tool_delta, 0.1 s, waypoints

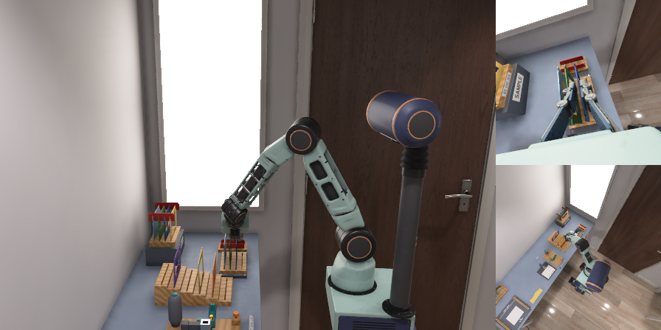R -39 719 1578, 1 68 74, 100 -1 0, 10. Base. Camera 850, 0 27 96, 100 -1 0

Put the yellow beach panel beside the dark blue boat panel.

R515500472500500500499 B500499500
